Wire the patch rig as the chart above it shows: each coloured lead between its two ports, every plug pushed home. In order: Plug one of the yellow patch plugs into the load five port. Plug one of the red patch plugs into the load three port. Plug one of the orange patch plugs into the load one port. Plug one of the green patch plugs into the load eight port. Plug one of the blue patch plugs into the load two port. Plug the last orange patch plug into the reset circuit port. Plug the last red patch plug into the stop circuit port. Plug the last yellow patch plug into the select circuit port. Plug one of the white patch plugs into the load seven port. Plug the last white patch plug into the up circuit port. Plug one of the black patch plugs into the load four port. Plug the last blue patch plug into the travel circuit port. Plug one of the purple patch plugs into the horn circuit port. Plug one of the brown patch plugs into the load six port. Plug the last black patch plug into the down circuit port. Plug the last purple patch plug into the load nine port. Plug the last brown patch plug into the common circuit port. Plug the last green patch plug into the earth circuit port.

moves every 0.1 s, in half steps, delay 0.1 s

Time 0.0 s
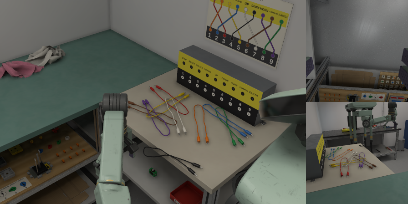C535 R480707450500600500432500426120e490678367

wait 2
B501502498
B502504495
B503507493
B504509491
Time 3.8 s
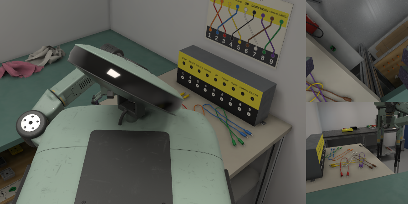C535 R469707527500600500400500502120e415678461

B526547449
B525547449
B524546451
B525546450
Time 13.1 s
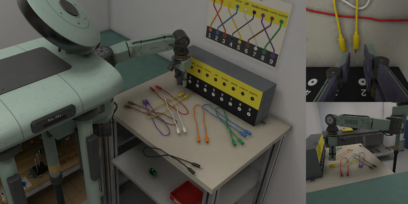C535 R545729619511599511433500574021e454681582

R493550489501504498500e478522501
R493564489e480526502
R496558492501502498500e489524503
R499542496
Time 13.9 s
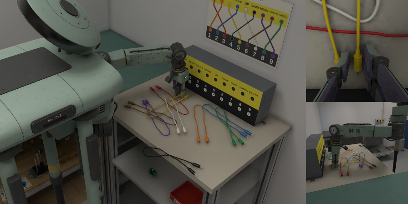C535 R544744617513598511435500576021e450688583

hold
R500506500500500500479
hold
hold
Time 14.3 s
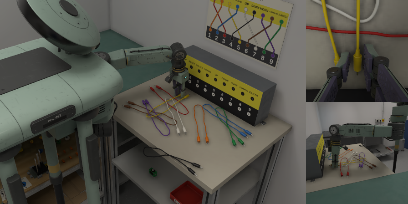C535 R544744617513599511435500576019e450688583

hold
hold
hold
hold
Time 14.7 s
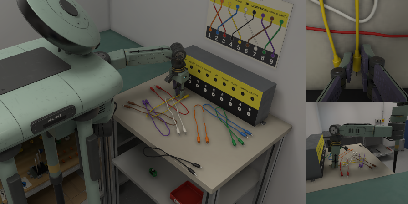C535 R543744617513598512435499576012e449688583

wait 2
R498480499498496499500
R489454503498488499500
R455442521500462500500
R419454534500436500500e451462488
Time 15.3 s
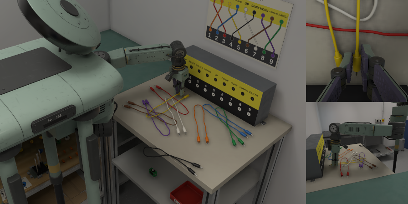C535 R542738618512598512430500571012e447685582

R396474541500418500500e437468486
R387488536498406499500e435480485
R383498522498402499500e434488482
R382506507499404502500e432488477
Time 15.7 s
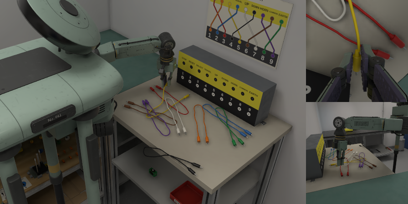C535 R523733625505598516404501527012e437681580

R388522495499412502500e434494476
R401536488500424500500e435500474
R439548488498452499500
R474548496497478501514
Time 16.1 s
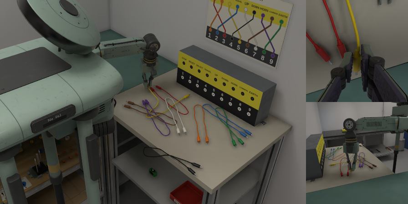C535 R500737625495599516406501465012e422679575

R496532499499492502509
R500512500
hold
hold
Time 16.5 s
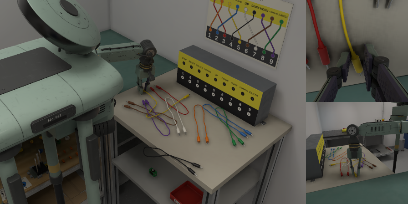C535 R497744624493599515411501455021e420682574

hold
hold
R500472500
R507444498499504502500
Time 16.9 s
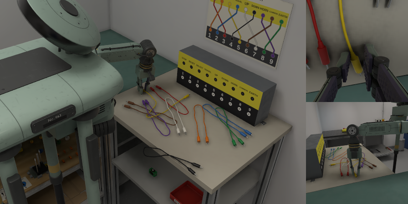C535 R496744624493599515411500455021e420682574

R544440494499524502500e531470508
R587458486500548500500e555478518
R614472481500568500500e566490522
R616480479500580500500e570502523
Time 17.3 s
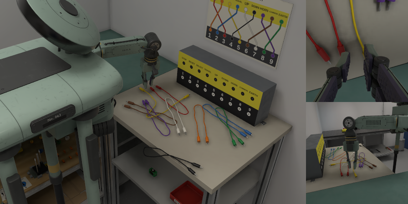C535 R506733623495599516404500471021e426677576

R621482479500588500500e575508523
R621484479498588499500e578510519
R619488478498584499500e584506515
R612488480501576498500
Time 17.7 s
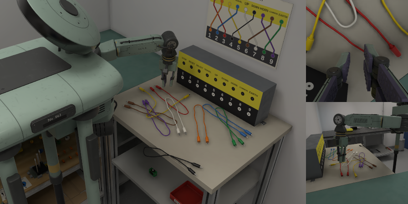C535 R530729618504599515405500531021e442678580

R592494484501556498500
R565504488501534498500
R534506494501518498500
R511502499
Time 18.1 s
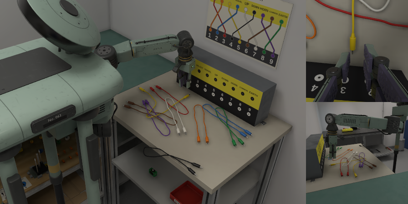C535 R550728615511599511426500567021e458680582

hold
hold
R494526494502498501500
R490552491e482518503
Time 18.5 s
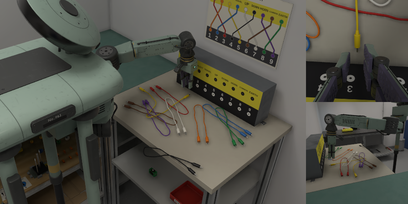C535 R551729614512599512428500569021e458681582

R490564491e484522503
R495558496
R497544497
R498530499
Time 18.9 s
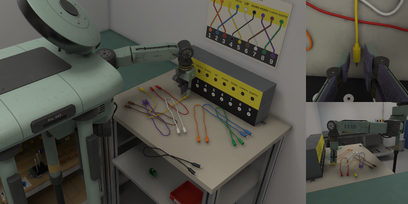C535 R550740613511599512427500569021e456685583

R500516500
hold
R500504500
R500504500500498500479
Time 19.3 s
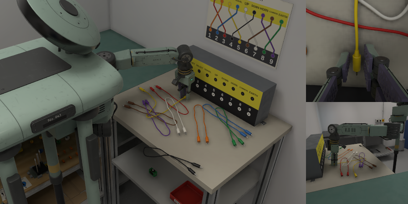C535 R550744613511599512427500569021e455688583

hold
hold
hold
hold
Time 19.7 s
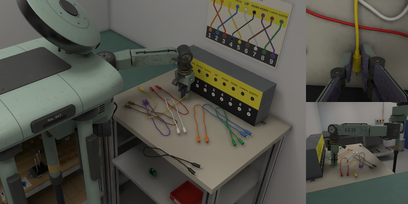C535 R549744613511599513427499568012e455688583

hold
hold
hold
R507472492501502498500
R514442482
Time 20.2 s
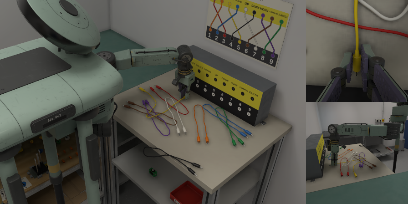C535 R549744613511599513427499568012e455688583

R537432453503504497500e518462496
R561450425503506497500e535466495
R583470416505508497500e559476494
R588486430503508497500e570490493
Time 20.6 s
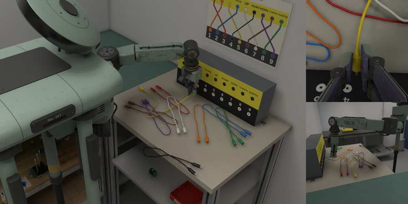C535 R561731599514598515430499571012e463680582

R580502469e568502493
R561512506e555508493
R532512517501500498500
hold
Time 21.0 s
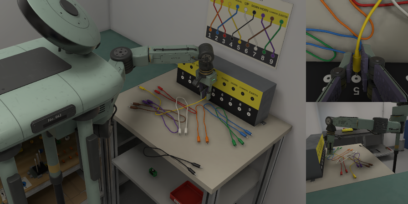C535 R574733596515598515431500573012e474681580

hold
hold
R501502504
R504502508498500499500
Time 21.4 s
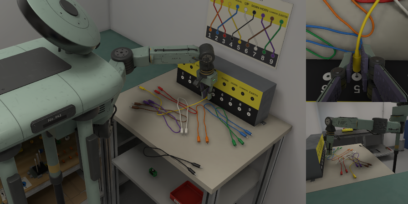C535 R574733597516598515431500573012e475681580

R506504508
R506504506
R507502504
R507500504
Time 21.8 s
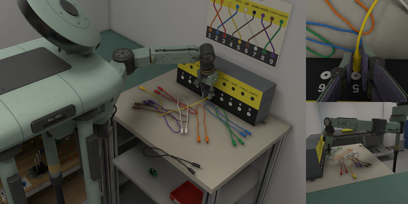C535 R575734598516598514431500573012e476682580

R504498506
R504498506
hold
hold
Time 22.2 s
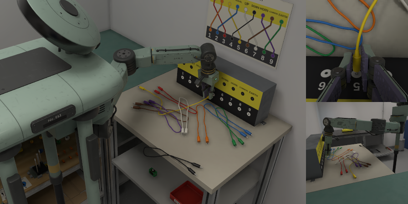C535 R576733599516598514431500573012e477682580

hold
R506500508
R511500512
R513500513
R513500513503500499500
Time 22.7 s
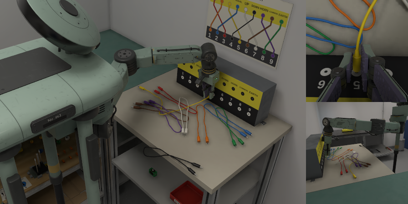C535 R577733600515598514432501573012e478682580

R513500513
R506500508
R501500503
R496500499
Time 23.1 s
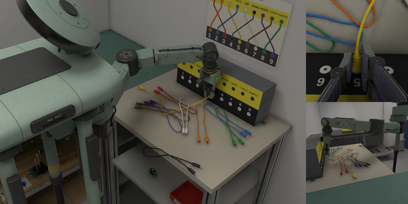C535 R578733600515598514432500573012e480683579

hold
R496500499
hold
hold
R496500499500500500514
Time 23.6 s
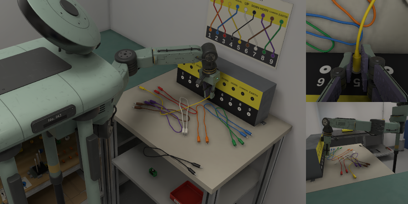C535 R578733600516598515432500573012e478683580

R496500499499500502509
hold
hold
R490488499500498500500
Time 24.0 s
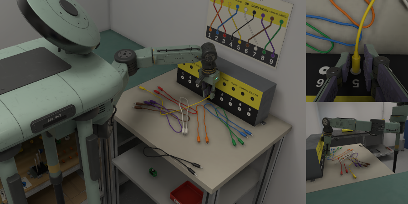C535 R577733600516598515432500573021e478683580

R471466499e470478503
R441458514500482500500e450470505
R406472541498454499500e426476507
R389492562497428501500e424488507
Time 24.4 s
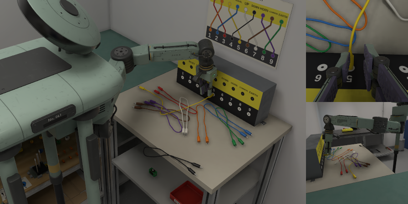C535 R571728601515598516428500569021e473679580

R385500567495410503500e434484501
R388500564495402503500e446486499
R388500564495398503500e451486496
R391498563496402501500
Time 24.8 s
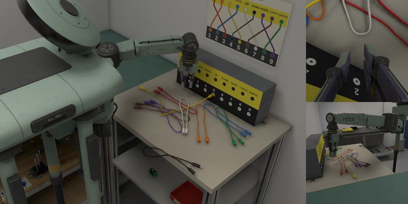C535 R545727616502598519400501507021e456675581

R388500564497406501500
R396504560497420501500e459500497
R422512546498444499500e466498495
R450512530500466500500e478500497
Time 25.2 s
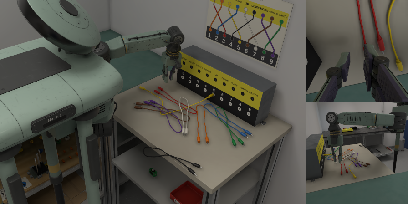C535 R525727627492599515412500453021e448675581

R479506512e492502499
hold
hold
R501500498500500500500
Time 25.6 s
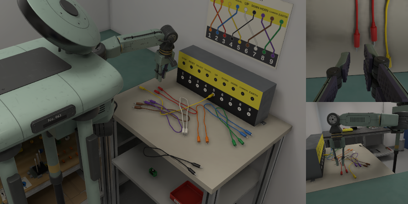C535 R519729631490599513420500440021e445675580

hold
R503514497
R509538492
R510558489
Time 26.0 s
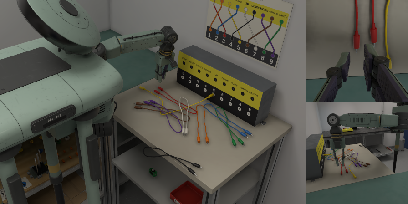C535 R519732631490599513420500440021e445677581

R508562490499502502500
R504550495
R503536499500500500500
R500522500e499508502
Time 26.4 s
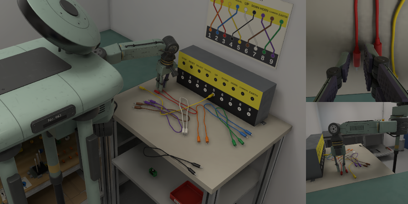C535 R521742629490599513420499440021e446682581

R500512500e498498499
hold
hold
R500504500
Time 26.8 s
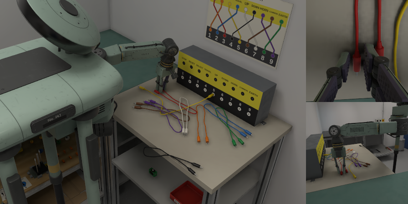C535 R521744629490599513420500440021e445683582

R500504500500500500479
hold
hold
hold
hold
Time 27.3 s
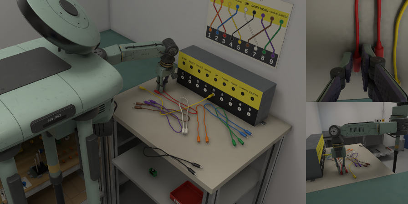C535 R520744629490599513420500440012e445683582

hold
hold
hold
R505474497500510500500
R513446492500522500500
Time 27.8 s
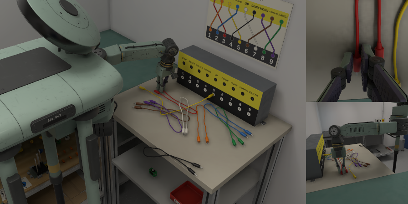C535 R520744629490599513420500440012e445683582

R533438477502552501500
R552452463504580501500e508474496
R563470457504594501500e507486498
R560482459502594501500e506498500
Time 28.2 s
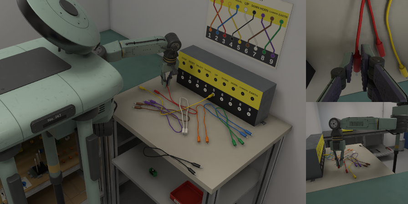C535 R529733624496598518402500480012e447677581

R560490459503594499500e508506503
R566492461503596499500e509512503
R576496466503596499500e532516506
R585500478501586498500e546520507
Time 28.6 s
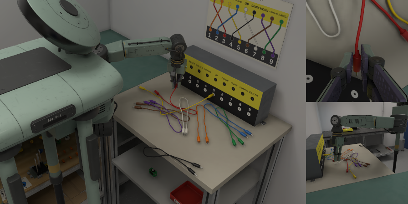C535 R540731616507598519408499539012e448679581

R573508501501552498500e555516506
R553514518501520498500
R526512517
R508504507
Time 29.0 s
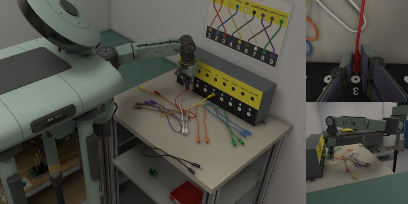C535 R555732615515598514432500573012e459682582

hold
hold
R503502505
R507504511500502500500
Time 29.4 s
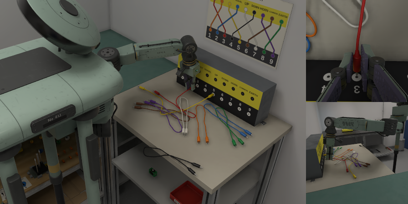C535 R556732616516598515431500573012e460682582

R510506509
R508506509
R508502507
R510500509
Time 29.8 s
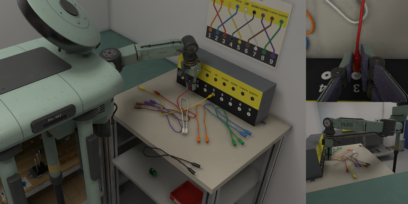C535 R558733617516598514432500573012e462683582

R511500512
R513500513
R513500513
R515500513
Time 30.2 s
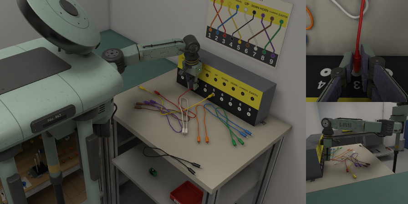C535 R559733619515598514432500573012e465684582

R511500512
R506500508
R503500505
R498500499
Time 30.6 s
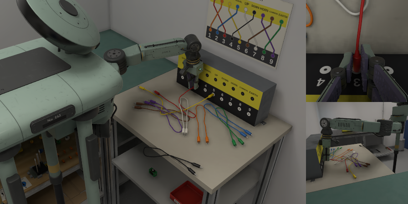C535 R560733620514598513432500573012e467684582

hold
R498500499
hold
hold
R498500499501500498515
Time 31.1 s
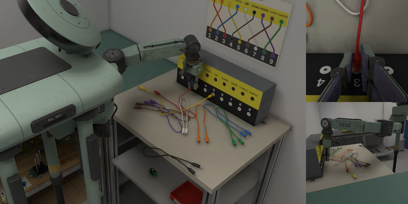C535 R560733620516598515432500573012e465684582

R498500499500500500509
hold
R501500498500500500500
R497488491e490488499
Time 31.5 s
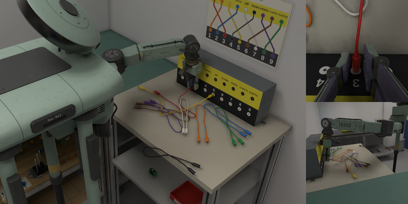C535 R560733619516598515432500573021e465684582

R489468475e480478498
R489460444500516500500e472474497
R492474409499546502500
R499490388499572502500
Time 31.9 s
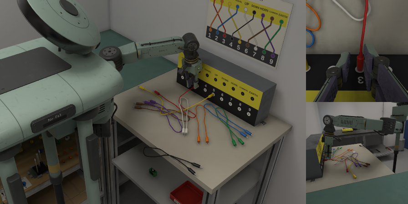C535 R558728614517598514435500576021e461680582

R502498385497586501500e482512503
R504498392497594501500e495514503
R504498398499596504500e501518503
R502500404499594504500e514518502
